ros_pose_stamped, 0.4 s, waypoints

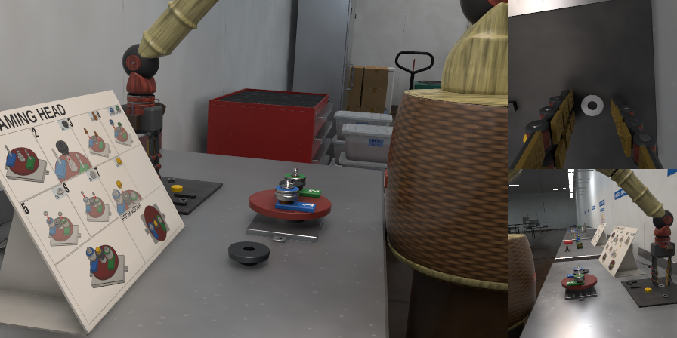R 767 -28 33, 0 0 -100, 99 -13 0, 44. Camera 264 1150 373, 19 -95 -23, -98 -20 5
pose: {position: {x: 0.7671, y: -0.0282, z: 0.0328}, orientation: {x: 0.752, y: 0.659, z: -0.001, w: 0.001}}
gripper: {position: 0.0436}

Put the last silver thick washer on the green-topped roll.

pose: {position: {x: 0.7668, y: -0.0286, z: 0.0273}, orientation: {x: 0.752, y: 0.659, z: 0.001, w: 0.004}}
gripper: {position: 0.0156}
